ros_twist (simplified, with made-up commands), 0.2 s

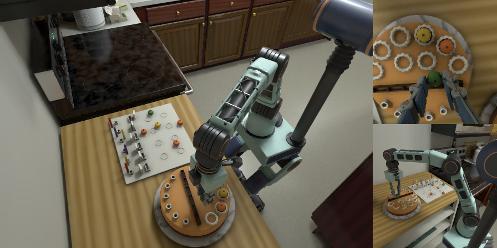R 477 286 1029, 0 0 -100, -8 100 0, 27. Base. Camera 672 581 1759, -27 -61 -75, -92 39 1

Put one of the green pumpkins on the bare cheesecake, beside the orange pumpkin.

twist: {linear: {x: -0.017, y: 0.191, z: -0.039}, angular: {x: 0.00, y: -0.01, z: -0.31}}
gripper: {position: 0.022}
cmd_vel: {linear: {x: 0.000, y: 0.000}, angular: {z: 0.00}}
